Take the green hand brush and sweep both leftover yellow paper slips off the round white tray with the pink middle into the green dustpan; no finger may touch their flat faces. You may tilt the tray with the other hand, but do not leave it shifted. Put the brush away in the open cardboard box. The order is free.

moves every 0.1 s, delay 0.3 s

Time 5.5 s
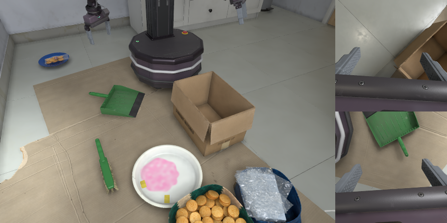C543 R411613510499600507452506412110e391477530 L593591513533593482461496408110e589577602

R486498502498489499500e501489513
R487498502498491500500e502490512
R489499503498492500500e502491511
R491499503499493500500e502491510
R493500502499494500500e502492509
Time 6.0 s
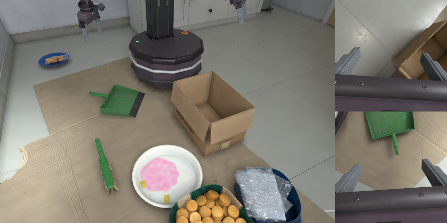C543 R403611512500600502474502404110e391473536 L593591513533593482461496408110e588577602

R494501502499496500500e502493508
R496501501499497499500
hold
R499501500
hold
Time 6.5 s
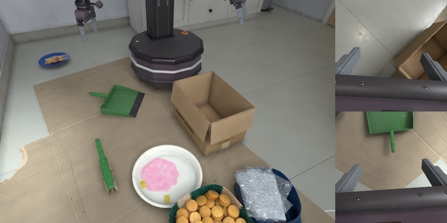C543 R400610513500600500484500401110e391472539 L593591513533593482461496408110e589577602

hold
hold
hold
R499502500
R498503500
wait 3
R499503500 L499501500
R499506500e502499503 L499505500e496506504
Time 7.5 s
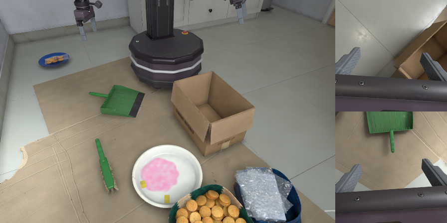C543 R400610513500600500484500401110e391472539 L593591513533593482461496408110e588577602

R499510500e502504504 L499509500e496511504
R500514500e503508504 L498513500e496516504
R500518500e503511503 L498516500e496519503
R499521500e502514503 L499520500e496522504
R499524500500500500500e501517502 L499523499e495523505
R499527500e501519501 L499525500e495523506
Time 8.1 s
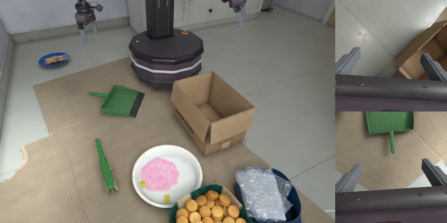C543 R400616513500600500484500401110e391478539 L593597513533593482461496408110e588582602

R499526500e501518501 L499523500e496523505
R499524500e502516502 L499522500e496523504
R499522500e502515503 L498521500e496523504
R499522500e502515504 L498521500e496523504
R499522500e502515503 L499521500e496523504
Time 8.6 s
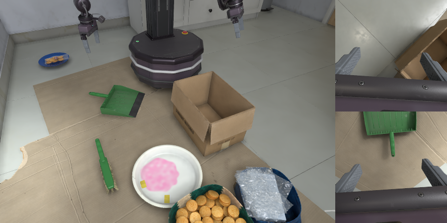C543 R400629513500600500484500401110e390491538 L593609513533593482461496408110e588594603

R499521500e503514503 L499520500e496523503
R500522500e503515503 L499520500e496523503
R500523500e502516503 L499521500e496523504
R499522500e502515504 L499521500e496523504
R499522500e502515503 L499521500e495523504
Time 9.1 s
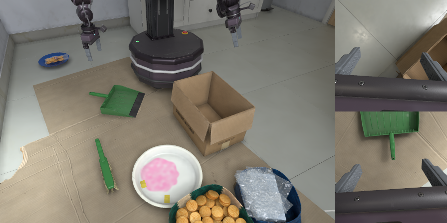C543 R400640513500600500484500401110e390502538 L593621513533593482461496408110e588605603

R499522500e502515503 L499521500e496522503
R499521500e503514504 L499520500e496522503
R499522500e502514503 L499520500e496523503
R500521500e503514503 L499520500e496523503
R500522500e502515503 L499521500e496523503
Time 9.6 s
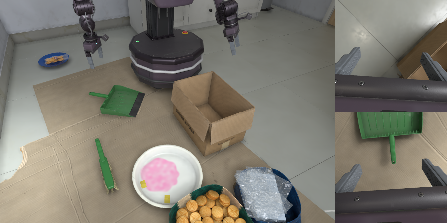C543 R400652513500600500484500401110e390514538 L593632513533593482461496408110e588617603

R500522500e502515503 L499521500e496522503
R500523500e502515503 L499521500e496522503
R499522500e502515503 L499521500e496522503
R499521500e502514504 L499520500e496522502
R499521500e502514503 L499520500e496522502
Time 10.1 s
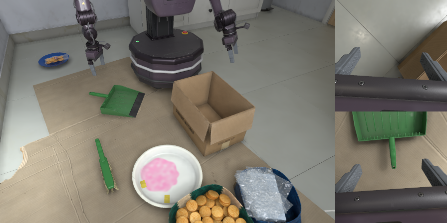C543 R400663513500600500484500401110e390525538 L593644513533593482461496408110e588628603

R500522500e502515503 L499520499e496522502
R500521500e502514503 L499519499e496522502
R499520500e503513504 L499519500e496522502
R499521500e503514503 L499520500e496523503
R500521500e503514504 L499519500e496523502
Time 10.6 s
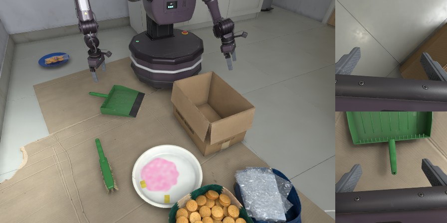C543 R400674513500600500484500401110e390536538 L593655513533593482461496408110e588639603

R500517500e504511506 L499516500e497522501
R500513500e504507506 L499512500e497518501
R500509500e503502504 L499507500e497511502
L499503500
hold
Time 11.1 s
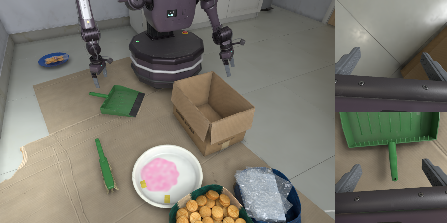C543 R400683513500600500484500401110e391545539 L593664513533593482461496408110e588650603

hold
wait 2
R499510500500500500487
R499520499500500500461
R500530499
R499537499500499500460
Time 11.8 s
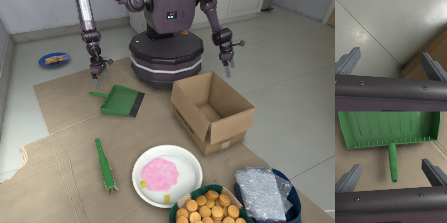C543 R400684513500600500484500401110e390547538 L593665513533593482461496408110e588650603

R499539500
R499537500500500500460
R499533500500500500472
R500529500
R500524500
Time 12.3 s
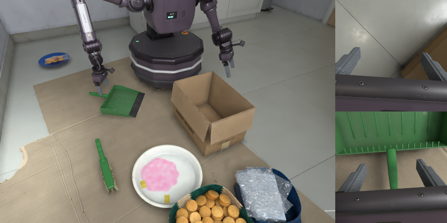C543 R399701513500600500485500401076e386563530 L593665513533593482461496408110e588650603

R500519499
R500511499
R500505500
hold
R500502500500500500460
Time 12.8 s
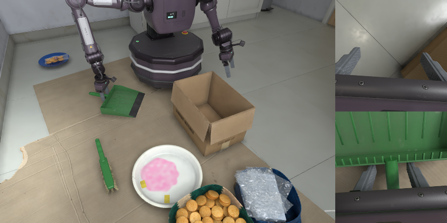C543 R399714512500600500485500401055e386574527 L593665513533593482461496408110e588650603

R500501500500500500460
R500501500500500500460
hold
hold
R500502500500500500460
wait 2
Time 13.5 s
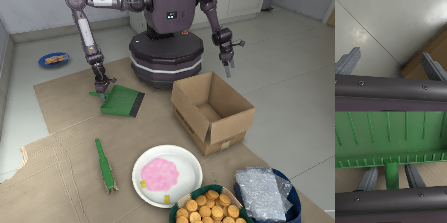C543 R399714513500600500485500401034e386574527 L593665513533593482461496408110e588650603

hold
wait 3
R503493498499501496500
R509485495499503493500
R520484487498509493500
R531488479498514495500
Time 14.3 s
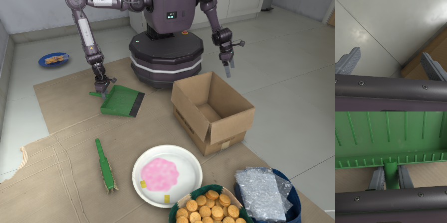C543 R400713512501600500484500401022e386572527 L593665513533593482461496408110e588650603

R537492476499516496500
R537496477499516496500
R532499480499513497500
R527500481500511498500
R528500480500513499500
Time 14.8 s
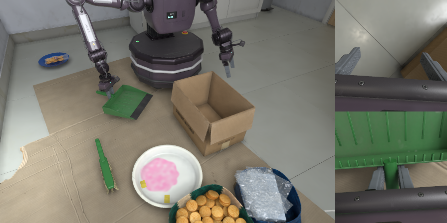C543 R416707502509600496460500408022e386571528 L593665513533593482461496408110e588650603

R532500479499515499500
R530501481499513499500
R526501482499511499500
R528501480499513499500
R533500479499515499500
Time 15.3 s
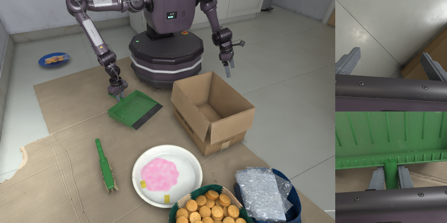C543 R432706492508599494438500421022e386581524 L593665513533593482461496408110e588650603

R531500480500513499500
R527501482500512499500
R528502481499513499500
R533503479500514499500e521525480
R536505477501516500500e527529477
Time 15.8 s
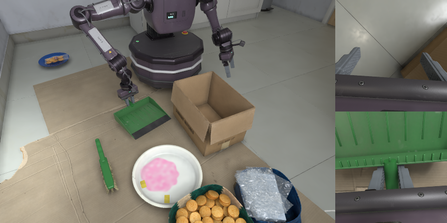C543 R448707481506600492420500440022e391595517 L593665513533593482461496408110e588650603

R535507477501516501500
R525513484503511501500
R515517488505506501500
R509514488504503501500
R508507484
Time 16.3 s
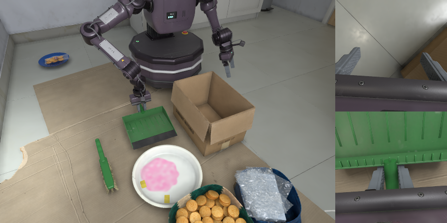C543 R465710470502600495407500463022e405610507 L593665513533593482461496408110e589650603

R507503482500500500500
R505502484
R504501491
hold
R500501499
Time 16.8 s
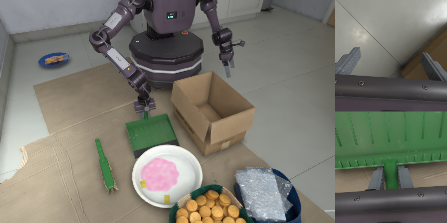C543 R469714462500600500406500466022e414616502 L593665513533593482461496408110e589650603

hold
R500502499500500500528
R500502500
hold
hold
hold
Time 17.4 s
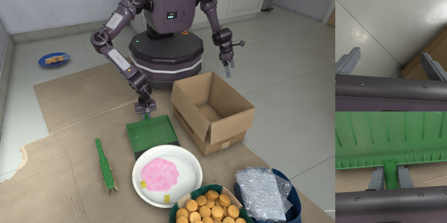C543 R470714461500600500406500466022e415616501 L593665513533593482461496408110e589650603

hold
R500499500
R500490500
R500479499
R501467497
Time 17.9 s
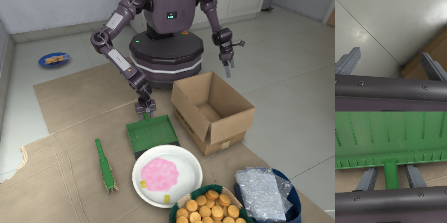C543 R470714462500600500406500466050e415616502 L593665513533593482461496408110e589650603

R503460493498501500488
R512470476494502498500e503487491
R520487460490503497477
R524499452488504497500
R526504450487504496471
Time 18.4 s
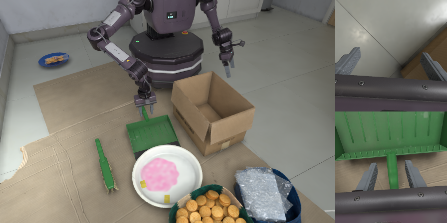C543 R472698456501600495405500468050e413610500 L593665513533593482461496408110e589650603

R526505449487504496500
R526505450487504496491
R525506451487504496500
R523505454487504497495
R519504464489503497500
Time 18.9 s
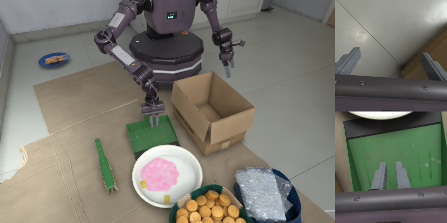C543 R486698430507596472403499475004e425613494 L593665513533593482461496408110e589651603

R513503476493502498500
R506502488496501499500
R502501496
hold
hold
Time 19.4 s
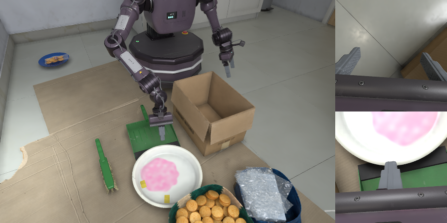C543 R495700413509590457402500480000e435616492 L593665513533593482461496408110e589651603

R500508500
R499513500
R499515500
R500513500
R500514500
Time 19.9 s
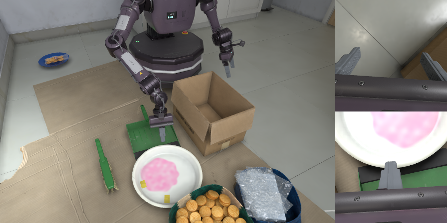C543 R494702413508590457402500480000e436617492 L593665513533593482461496408110e589651603

R500513501
R499511504
R499509507
R499508507
R499509507
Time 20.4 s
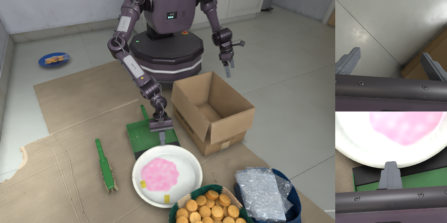C543 R494709413509590457402500480000e438619493 L593665513533593482461496408110e589651603

R498512508
R498513508
R498512505
R499510502
R499508502
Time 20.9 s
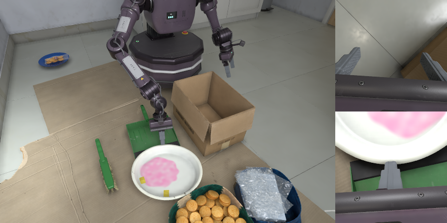C543 R494713417509590457402500480000e435620494 L593665513533593482461496408110e589651603

R499506501
R499505501
hold
hold
hold
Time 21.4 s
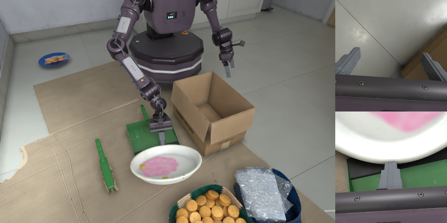C543 R494714418509590457402500480000e436621495 L593665513533593482461496408110e589651603

hold
hold
R500502499
R500500498
R500498497
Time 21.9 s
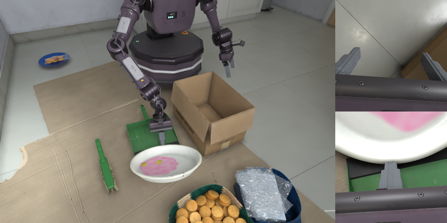C543 R493715418509590457402500480000e436621495 L593665513533593482461496408110e589651603

R500498497
R499497497
R499497497
R500496496
R500497495
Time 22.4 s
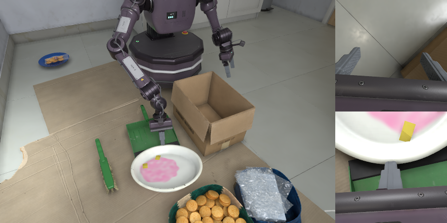C543 R494712417509590457402500480000e436620494 L593665513533593482461496408110e589651603

R500498495
R501497495
R501497496
R500497496
R501497496
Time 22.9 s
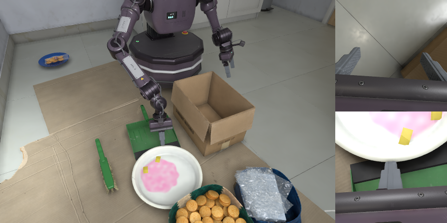C543 R494710414509590457402500480000e437619493 L593665513533593482461496408110e589651603

R501497497
R501494498
R500488499
R500479499
R499475499
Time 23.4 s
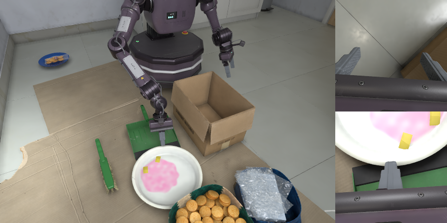C543 R494708413509590457402500480000e437618492 L593665513533593482461496408110e589651603

R499483500
hold
hold
hold
hold
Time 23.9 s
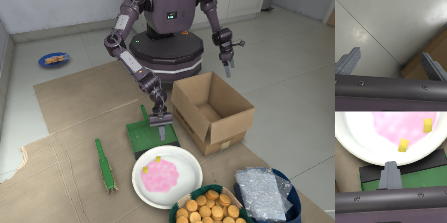C543 R494698413509590457402500480000e434615492 L593665513533593482461496408110e589651603

hold
R501501500
hold
R501500500
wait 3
R504502500500496499500
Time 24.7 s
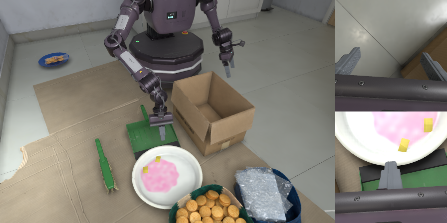C543 R495698413509590457402500480000e434615492 L593665513533593482461496408110e589651603

R509503499499492499500
R513503499498487499500
R516503499498484499500
R517504499498483499500
R518504499498483499500
R518504499498483499500
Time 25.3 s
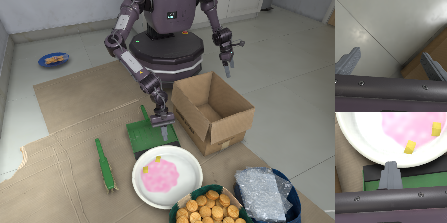C543 R499699412516589457406500465000e435615491 L593665513533593482461496408110e589651603

R518504500499483499500
R517504500499483499500
R516505500498484498500
R511510499498488499500
R506516500500494500500
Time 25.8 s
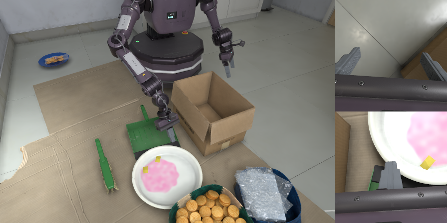C543 R509701412530588463422500437000e441615490 L593665513533593482461496408110e589651603

R502516500500498500500
R500514501
R501510504
R503507507
R502508508
